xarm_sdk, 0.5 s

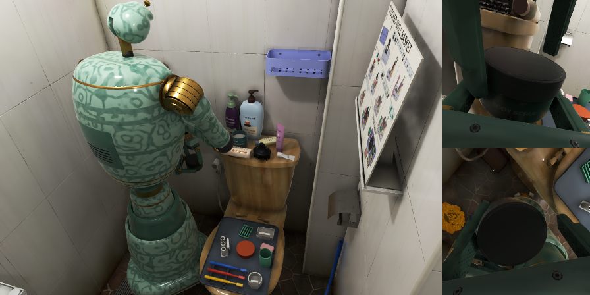R 276 -40 270, -4 -25 -97, -26 -93 25, 105. L 276 -40 232, 47 -88 0, -88 -47 0, 82. Base. Camera -608 -885 1228, 64 49 -60, 56 -83 -7
right.set_servo_cartesian([276.5, -39.9, 269.9, 165.3, -1.8, -15.0])
right.set_gripper_position(809)
left.set_servo_cartesian([276.1, -40.1, 231.8, 75.3, -89.9, 42.5])
left.set_gripper_position(633)
base.move(0.0, 0.0, 0.0)

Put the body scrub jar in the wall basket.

right.set_servo_cartesian([273.9, -38.0, 268.5, 167.3, 13.5, 35.1])
right.set_gripper_position(814)
left.set_servo_cartesian([279.1, -42.1, 234.8, -83.4, -89.5, 200.8])
left.set_gripper_position(556)
